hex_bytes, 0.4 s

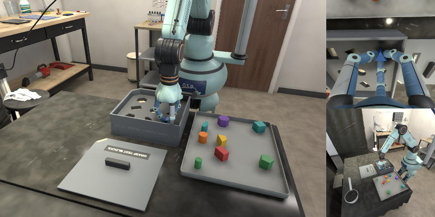R 31 435 659, 2 100 3, -72 3 -69, 15, tips 0 -16 147, 13 8 147, -13 8 147. Base. Camera 1280, 1 51 86, 100 -3 0

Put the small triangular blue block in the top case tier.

8087F46F8800800800D7E8007D78038328178027CD817803800800800
